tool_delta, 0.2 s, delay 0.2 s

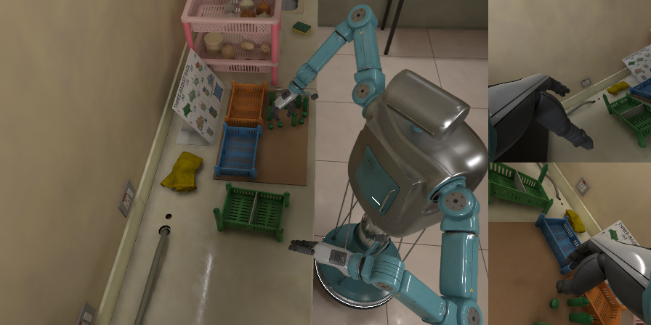R 93 1259 1134, 0 100 0, -95 0 -32, 36, tips 15 21 124, 21 72 125, 4 72 125. L 127 1023 416, -34 84 41, 89 43 -14, 96, tips 16 13 123, 21 -104 125, 4 -107 125. Base. Camera 1418, -5 81 58, 100 6 0

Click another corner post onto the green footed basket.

R452429527500500500499t499500500i500500500m500500500 L500500500t500500500i501499499m500500500 B500500500
